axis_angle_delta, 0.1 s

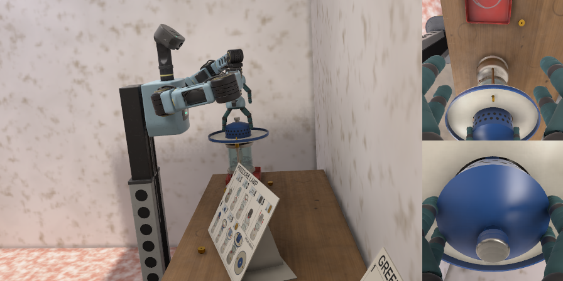R 349 -52 1110, 0 0 -100, -100 10 0, 104, tips 19 -59 132, 19 60 132, -19 61 132, -19 -59 132. L 366 178 1191, 1 0 -100, 100 -9 1, 96, tips 19 56 131, 19 -56 131, -19 -56 131, -19 56 131. Base. Camera 342 -1699 1414, -7 97 -21, 99 5 -9

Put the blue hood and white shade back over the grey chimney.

right position: 0.0 0.0 0.0; rotation: 0.95 0.32 0.06 0.1; gripper: 9.1; thumb: 0.0 0.2 0.0; index: 0.0 -0.4 0.1; middle: 0.0 -0.4 0.1; ring: 0.0 0.4 0.1
left position: 2.3 0.1 -1.1; rotation: -0.06 0.14 0.99 6.4; gripper: 9.6; thumb: 0.0 0.0 0.0; index: 0.0 0.0 0.0; middle: 0.0 0.0 0.0; ring: 0.0 0.0 0.0
base: 0.0 0.0 0.0
